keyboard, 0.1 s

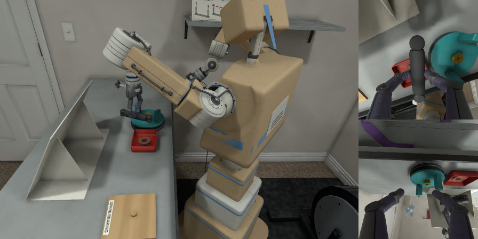R 5 507 1021, -71 71 -3, 4 0 -100, 60, tips 0 -38 146, 0 38 147. L -174 516 842, 1 100 0, 31 0 95, 24, tips 0 20 145, 0 -21 145. Base. Camera 653, 2 54 84, 100 -4 0

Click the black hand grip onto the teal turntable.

L> d3 r6 w21 e2 x15
